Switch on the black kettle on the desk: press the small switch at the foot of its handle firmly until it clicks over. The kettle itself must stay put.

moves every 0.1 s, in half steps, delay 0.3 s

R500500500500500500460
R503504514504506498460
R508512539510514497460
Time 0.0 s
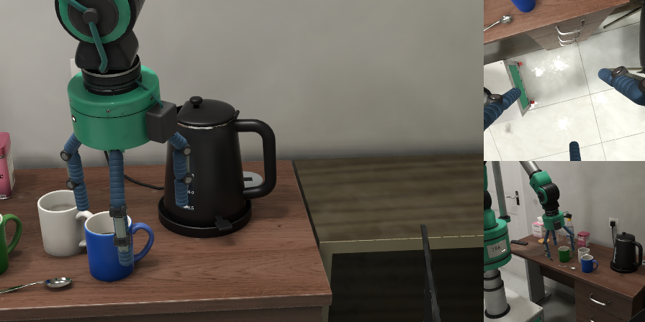C527 R465629461503599513585491552128e368470446

R512522567516520493500
R517530589521524491460
R518534601523526491460
R522536604523526491460
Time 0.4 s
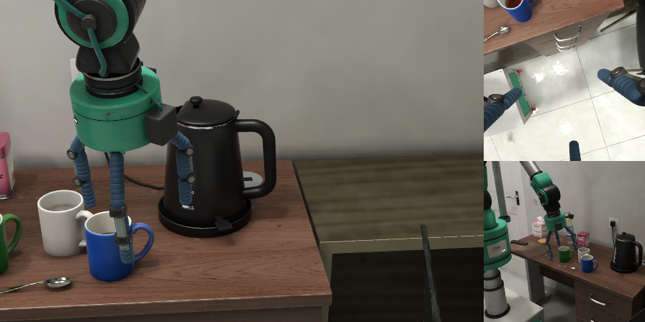C527 R466631467505598517588487546119e369470447

R520538603523524491460
R520538603523524489460
R518540601523526489460
R518540599523526489460
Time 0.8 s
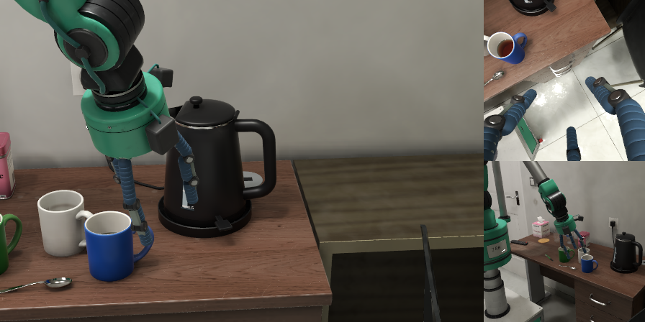C527 R470638489515594530594477525084e372475453

R518544599523526489460
R518544599525526489460
R516546597525526489462
R516552595523526489500
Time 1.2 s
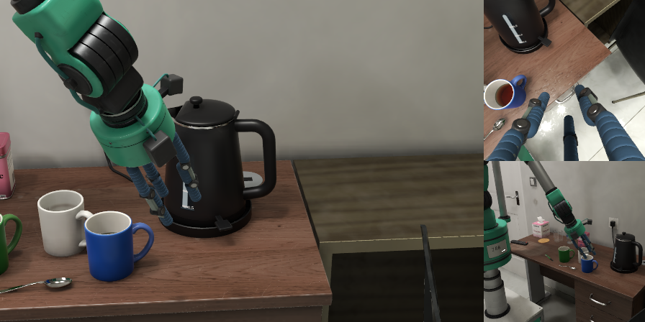C527 R475648511528588539595469503046e375483460

R513554587523526489500
R509552577523526489500
R506544560521524489500
R503538546519522491500
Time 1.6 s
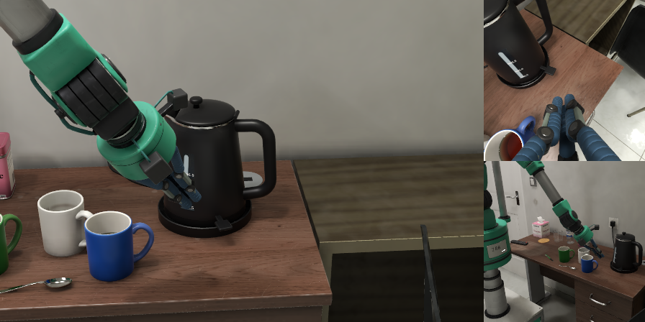C527 R478659532541579546591464479005e373499468

R500524526514516493500
R499508510
R500500502
hold
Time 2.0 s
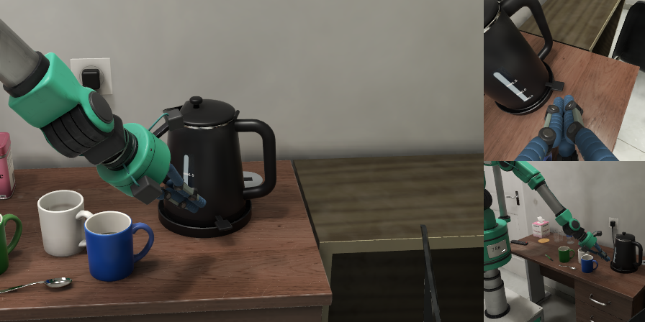C527 R480668544553570548584464460002e363521471

hold
R509504511
R526512532
R537522544
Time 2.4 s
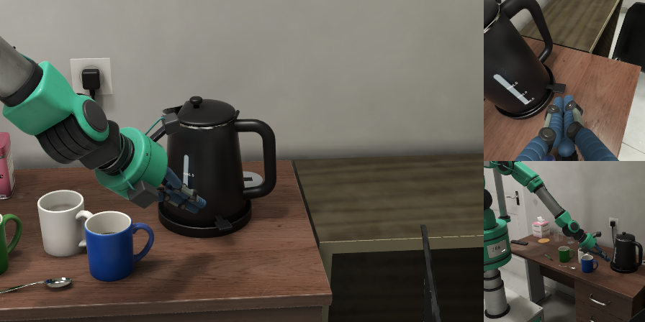C527 R480669545555568548583464457002e359526470

R539524544
R536528540
R532536538
R522540527
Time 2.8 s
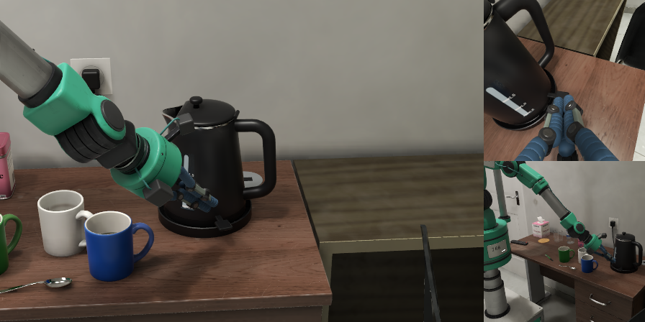C527 R485671550555568548583464458002e364530474

R513532515
R506526506
R502522502
R502518500
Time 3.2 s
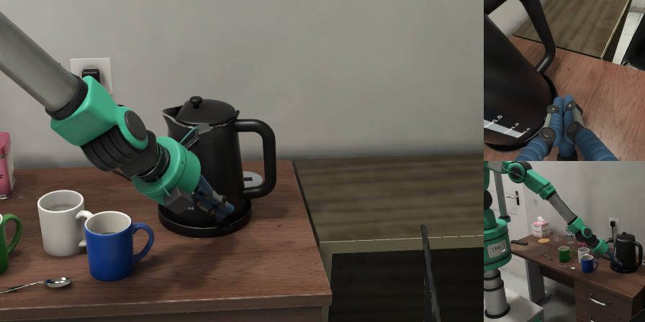C527 R492680559554569548583464458002e371538480

R500514500
R498514500
hold
hold
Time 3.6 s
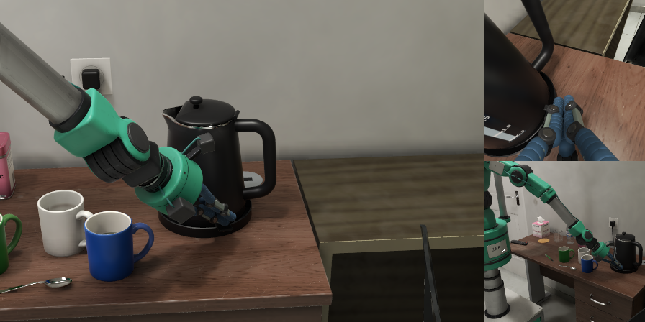C527 R493684559555568549583464458002e372544481

hold
R500494498
R500474494
R499452486500500500540
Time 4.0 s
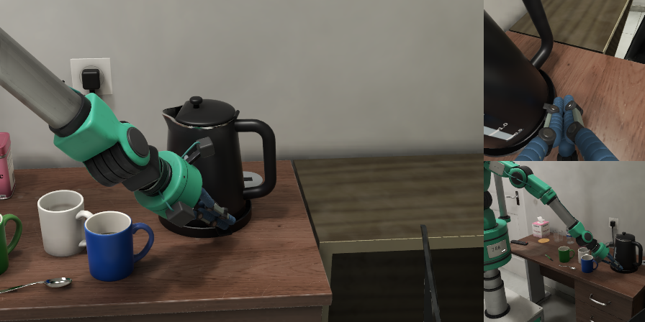C527 R492686559555568548583463458002e372545481

R494430468500500500540
R489420449500500502540
R486420433500500502540
R487428425498500502540
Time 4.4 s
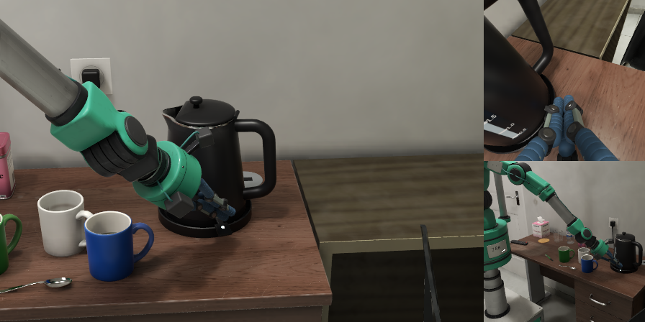C527 R492678557555568549583463457002e371541479

R486444431498500502540
R489460447500500500540
R494482470500500502540
R497494490500500502540
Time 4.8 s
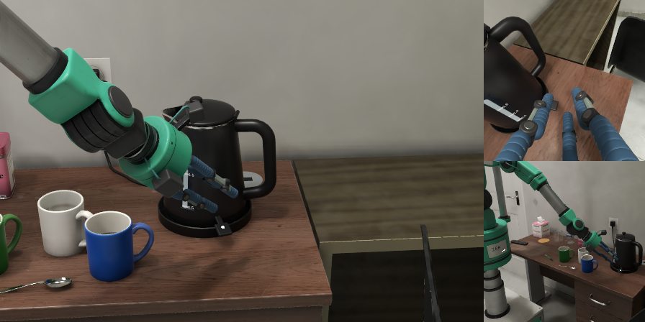C527 R489662542555568548582463457043e366523472

R500502500498498502540
R500500500498500500539
R500498500500500500500
R498500500
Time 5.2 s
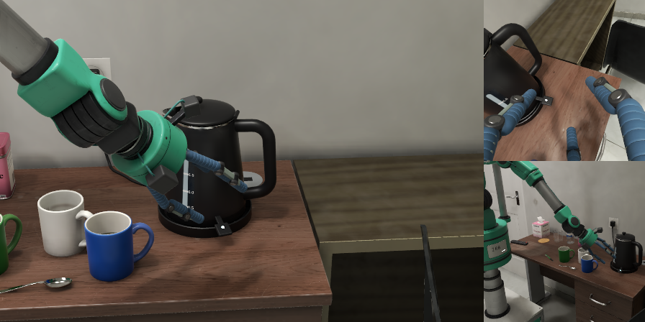C527 R488658537555568548583464457092e364517468

hold
hold
hold
hold
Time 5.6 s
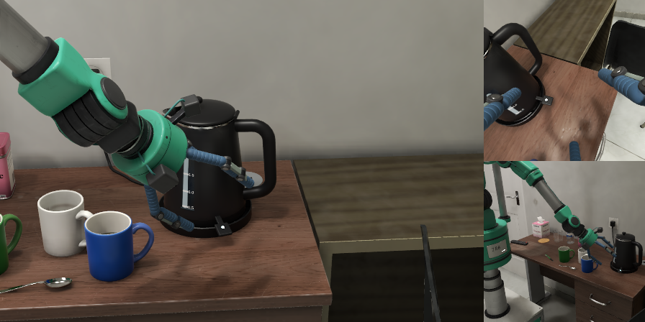C527 R488658537555568548583463458128e364516468

hold
hold
hold
hold
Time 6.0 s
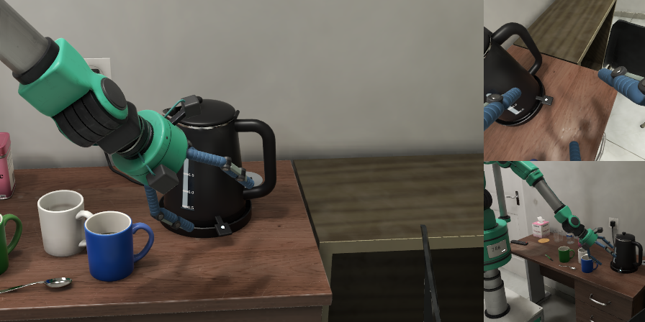C527 R488658537555568548583464458128e364516468

hold
hold
hold
hold
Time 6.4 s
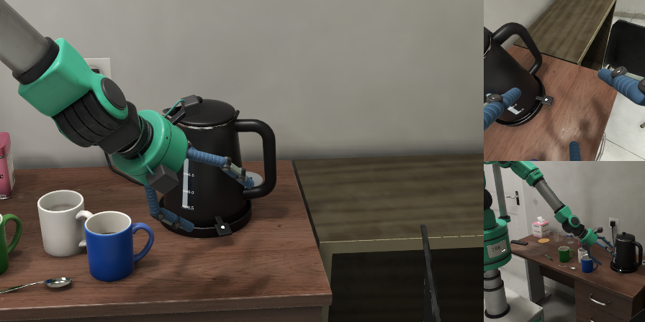C527 R488658537555568548583464458128e364516468

done
